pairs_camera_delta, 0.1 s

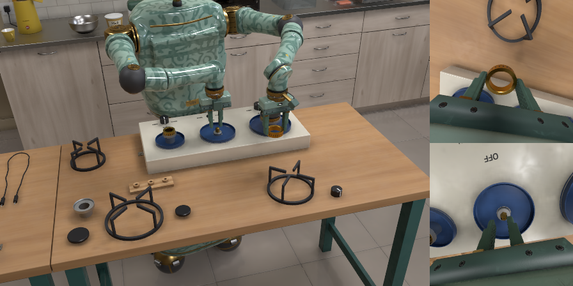R 3 -73 1689, 3 85 53, 97 -16 19, 24. L 206 -48 1543, 3 85 53, -95 19 -26, 58. Base. Camera 947, -4 -85 -53

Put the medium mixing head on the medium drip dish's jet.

R: position x=-36 y=+5 z=-33 rotation rx=+0.1 ry=-0.4 rz=-0.2 | L: position x=-1 y=+0 z=+0 grip=-12
